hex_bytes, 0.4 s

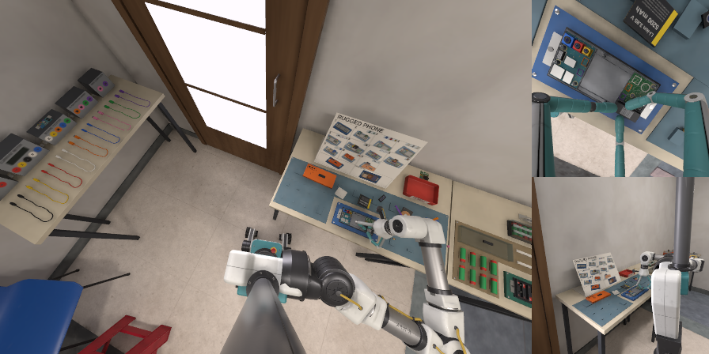R 497 946 75, -1 100 4, 92 2 -39, 16, tips 0 -12 166, 15 7 167, -13 6 167. Base. Camera 952, -1 93 36, 100 1 0

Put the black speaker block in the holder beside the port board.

7FF800842800800800FDA800800800800800800800800800800800800
